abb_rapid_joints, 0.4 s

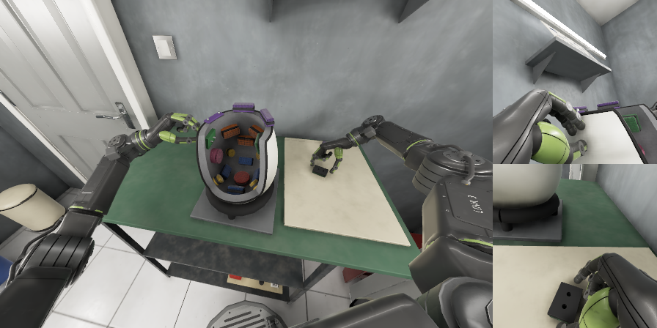R joints 82 58 -94 40 141 -85 -57, 498 -440 38, -33 35 -88, 74 67 0, 41, tips 15 9 124, 15 85 125, 6 43 74, -10 40 66, -21 39 59. L joints 57 20 -35 62 142 -69 -54, 548 21 233, -26 -91 -32, -32 39 -86, 12, tips 15 -33 124, 24 -60 126, 6 -60 125, -10 -40 66, -21 -39 59. Torso joints 430. Base. Camera 105 -22 500, 71 -18 -68, -24 -97 0
T_ROB_R: MoveAbsJ [81.9,58.2,-94.5,40.5,141.4,-84.6,-57.4], vmax, fine, tool0;
T_ROB_R: g_MoveTo 40.7;
T_ROB_R: Set_thumb [14.5,8.6,124.0];
T_ROB_R: Set_index [15.0,85.1,125.4];
T_ROB_R: Set_middle [6.4,43.5,74.5];
T_ROB_R: Set_ring [-9.6,40.3,66.0];
T_ROB_R: Set_little [-21.5,39.4,59.4];
T_ROB_L: MoveAbsJ [57.1,20.2,-34.5,62.0,141.8,-69.4,-54.3], vmax, fine, tool0;
T_ROB_L: g_MoveTo 11.7;
T_ROB_L: Set_thumb [14.7,-33.3,124.5];
T_ROB_L: Set_index [24.1,-60.0,125.7];
T_ROB_L: Set_middle [6.5,-60.0,125.3];
T_ROB_L: Set_ring [-9.6,-40.2,66.4];
T_ROB_L: Set_little [-21.5,-39.4,59.3];
Set_torso [430.4];
Set_base [0.0,0.0,0.0];

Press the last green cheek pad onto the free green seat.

T_ROB_R: MoveAbsJ [79.5,59.4,-92.7,43.4,140.8,-82.4,-57.2], vmax, fine, tool0;
T_ROB_R: g_MoveTo 40.9;
T_ROB_R: Set_thumb [14.6,8.4,124.0];
T_ROB_R: Set_index [15.1,85.3,125.4];
T_ROB_R: Set_middle [6.5,43.5,74.6];
T_ROB_R: Set_ring [-9.7,40.3,66.1];
T_ROB_R: Set_little [-21.3,39.4,58.8];
T_ROB_L: g_MoveTo 11.8;
T_ROB_L: Set_thumb [14.6,-33.3,124.5];
T_ROB_L: Set_index [24.2,-60.1,125.7];
T_ROB_L: Set_middle [6.5,-60.2,125.4];
T_ROB_L: Set_ring [-9.6,-40.3,66.7];
T_ROB_L: Set_little [-21.4,-39.1,59.4];
Set_base [0.0,0.1,0.0];
